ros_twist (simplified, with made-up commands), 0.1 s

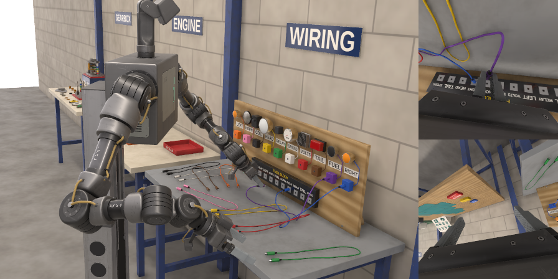R 447 -474 233, 80 22 -57, -27 96 0, 110. L 474 418 83, 60 23 -77, -36 93 0, 11. Base. Camera 479 -1631 865, -12 96 -27, 99 13 3

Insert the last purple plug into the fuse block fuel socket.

right_twist: {linear: {x: 0.000, y: 0.000, z: 0.000}, angular: {x: 0.00, y: 0.00, z: 0.00}}
right_gripper: {position: 0.110}
left_twist: {linear: {x: 0.061, y: 0.122, z: -0.032}, angular: {x: -0.05, y: -0.04, z: 0.61}}
left_gripper: {position: 0.000}
cmd_vel: {linear: {x: 0.000, y: 0.000}, angular: {z: 0.00}}
